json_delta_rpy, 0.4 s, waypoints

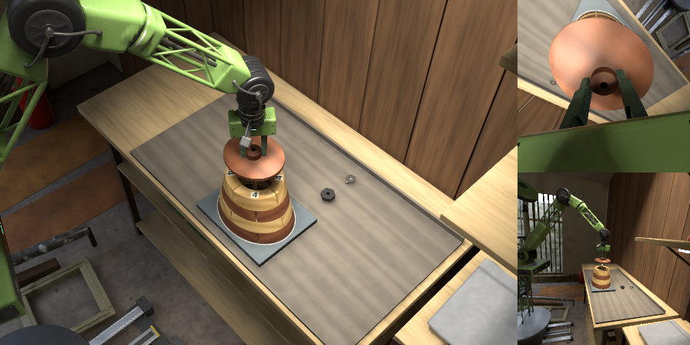R 840 -89 277, 0 0 -100, -93 38 0, 41. Base. Camera 430 -975 1372, 28 58 -77, 89 -45 -2

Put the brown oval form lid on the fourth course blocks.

{"arm": {"position": {"x": 0.1, "y": -0.6, "z": -3.3}, "grip": 0.24}, "base": {"forward": -0.3, "left": -0.1, "turn_left": 0.0}}
